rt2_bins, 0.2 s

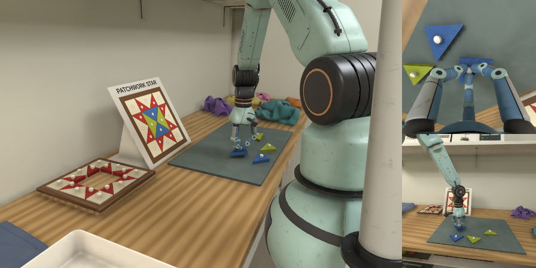R 286 -360 49, 0 -1 -100, 97 25 0, 8, tips 0 -12 146, 11 7 146, -10 5 146. Base. Camera -2 550 419, 42 -85 -33, -90 -45 1

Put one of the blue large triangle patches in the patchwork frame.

0 135 137 141 129 129 128 255 128 128 128 128 128 128 128 128 128 128 128 128
